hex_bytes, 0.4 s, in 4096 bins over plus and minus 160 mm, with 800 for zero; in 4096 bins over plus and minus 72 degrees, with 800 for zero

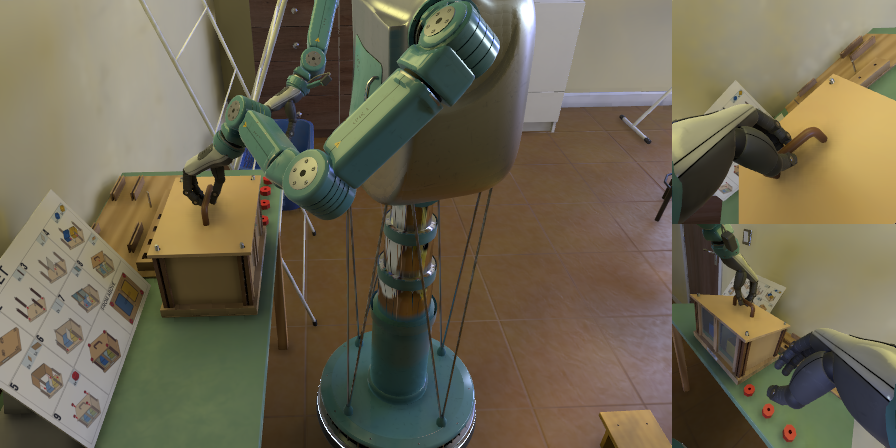R -149 655 1325, 1 89 -45, -91 -17 -37, 26, tips 15 26 124, 24 67 125, 7 67 125. L -278 654 1037, 0 100 0, 100 0 7, 3, tips 16 -39 124, 24 -57 125, 6 -57 125. Base. Camera 1597, 0 57 82, 100 1 0

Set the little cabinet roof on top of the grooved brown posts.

800800800800800800BA58008008008008008008008008007FF7FC80F800800800E3F7E689E81D80F78B80F80378F81D800800800
